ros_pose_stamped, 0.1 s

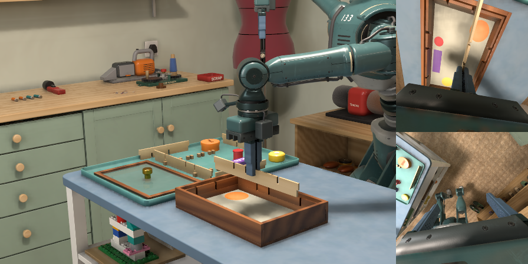R 355 -217 322, 0 0 -100, 0 -100 0, 110. L 398 582 99, 0 -1 -100, -75 -66 0, 3. Base. Camera 412 1850 495, 8 -97 -24, -100 -7 -3
right_pose: {position: {x: 0.3554, y: -0.2167, z: 0.3219}, orientation: {x: -1.000, y: 0.000, z: 0.000, w: 0.000}}
right_gripper: {position: 0.1100}
left_pose: {position: {x: 0.3983, y: 0.5819, z: 0.0987}, orientation: {x: 0.912, y: -0.410, z: 0.003, w: 0.002}}
left_gripper: {position: 0.0029}
base: {forward: 0.0000, left: 0.0000, turn_left: 0.000}

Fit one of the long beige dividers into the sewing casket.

right_pose: {position: {x: 0.3555, y: -0.2169, z: 0.3218}, orientation: {x: -1.000, y: 0.000, z: 0.000, w: 0.000}}
left_pose: {position: {x: 0.3932, y: 0.5949, z: 0.0944}, orientation: {x: 0.912, y: -0.410, z: 0.002, w: 0.000}}
left_gripper: {position: 0.0000}
base: {forward: 0.0001, left: 0.0000, turn_left: 0.000}
